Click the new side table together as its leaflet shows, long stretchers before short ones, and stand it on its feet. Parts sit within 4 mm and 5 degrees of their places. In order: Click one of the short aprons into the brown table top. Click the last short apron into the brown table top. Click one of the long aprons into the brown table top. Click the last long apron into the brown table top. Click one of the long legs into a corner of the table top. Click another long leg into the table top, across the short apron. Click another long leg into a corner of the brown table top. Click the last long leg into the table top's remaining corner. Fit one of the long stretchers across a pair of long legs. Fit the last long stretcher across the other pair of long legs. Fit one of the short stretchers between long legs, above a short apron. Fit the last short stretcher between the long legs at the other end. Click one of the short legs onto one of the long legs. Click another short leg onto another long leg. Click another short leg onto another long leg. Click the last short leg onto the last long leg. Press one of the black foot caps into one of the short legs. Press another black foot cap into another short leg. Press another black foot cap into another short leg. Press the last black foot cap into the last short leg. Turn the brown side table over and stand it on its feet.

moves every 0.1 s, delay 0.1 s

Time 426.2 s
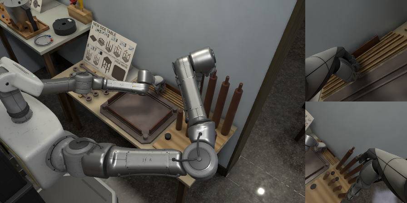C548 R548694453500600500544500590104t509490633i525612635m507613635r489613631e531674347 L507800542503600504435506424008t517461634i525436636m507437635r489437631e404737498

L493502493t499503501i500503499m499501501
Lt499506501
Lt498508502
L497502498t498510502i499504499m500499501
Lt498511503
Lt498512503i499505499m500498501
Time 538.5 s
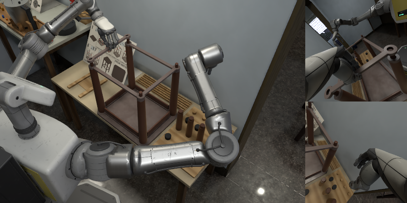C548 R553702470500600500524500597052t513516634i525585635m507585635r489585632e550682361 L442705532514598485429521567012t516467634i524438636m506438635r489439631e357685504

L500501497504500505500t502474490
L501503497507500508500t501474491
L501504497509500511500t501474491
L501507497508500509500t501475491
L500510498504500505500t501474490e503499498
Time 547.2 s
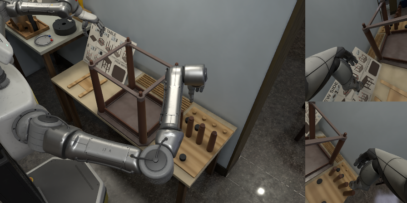C548 R541711450500600499533501594052t513516634i525585635m507585635r489585632e499679347 L411719581500600500402500481064t512490634i525409635m507409635r488408631e300668557

R489555530501475500500
R489555530500475500500
R489555530500476500500
R490552528501478500500
R491548523501481500500e498523534
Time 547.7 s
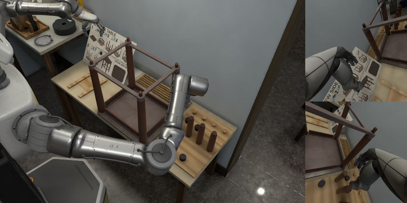C548 R535740467499600499488501599052t513516634i525585635m507585635r489585632e502696363 L411719581500600500402500481064t512490634i525409635m507409635r488408631e300668557

R494539515501488499500
R497529507500494499500
R498519501
R499510500
R500503499
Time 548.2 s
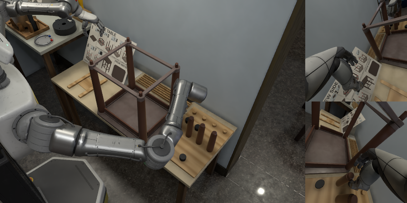C548 R534757473500600500473500596052t513516634i525585635m507585635r489585632e500706374 L411719581500600500402500481064t512490634i525409635m507409635r488408631e300668557

hold
hold
hold
R499509499t500502500i500498500m500498500r500498500
R499519499t501505500i500495500m500495500r500495500
R499522499501500500500t501505500m500495500r500495500
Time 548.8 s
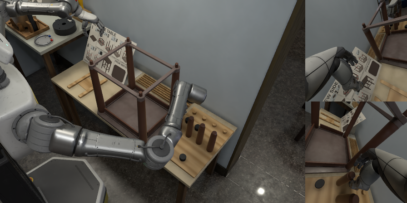C548 R533761473500600499473500596050t513517634i525584635m506584635r489584632e500707374 L411719581500600500402500481064t512490634i525409635m507409635r488408631e300668557

R500519500t501505500i500495500m500495500r500495500
R500516499t501504500i500495500m500495500r500495500
R499513499t501504500i500496500m500495500r500494500
R499509499t501504500i500495500m500495500r500494500
R499506499t501504500i500496500m500495500r500494500
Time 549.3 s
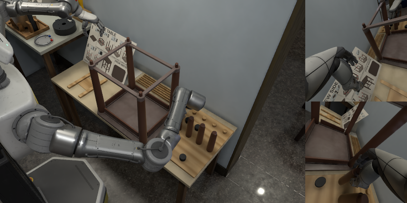C548 R534770473500600500473500596035t514525634i525576635m506575635r489575632e498712375 L411719581500600500402500481064t512490634i525409635m507409635r488408631e300668557

R499503499t501504500i500495500m500495500r500494500
Rt501504500i500495500m500495500r500494500
Rt500499500i500495500m500501500r499494500
Rt500501500i500499500m500499500r499497500
R500500499t502517496i499493498m500495498
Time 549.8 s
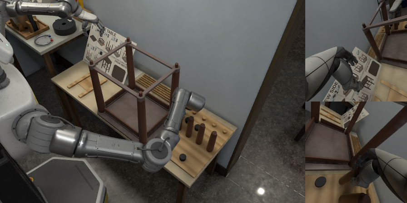C548 R533771473500600500473500596028t515526634i525569636m506571636r489565632e498713375 L411719581500600500402500481064t512490634i525409635m507409635r488408631e300668557

Rt503531490i498486495m500491497
R500497499t503529490
R499488499t503528491i498484495m499489497r500499500
R499475499t502527491m499489496
R500458499t502527491
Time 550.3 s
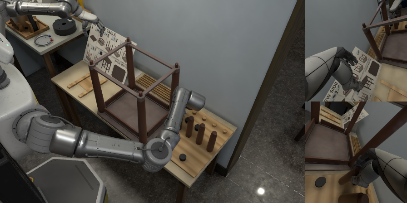C548 R533768473500600500473500596024t515530634i525570636m506571636r488564632e498712375 L411719581500600500402500481064t512490634i525409635m507409635r488408631e300668557

R501443499501501500500t503529490i498483494m500488495e508472496
R503434497501502500500t503532488i498481493m500487495
R504432495501503500500t504536485i498479491m500486494
R505431494502503501500t504537484i498478491
R505431494502503501500t504537484
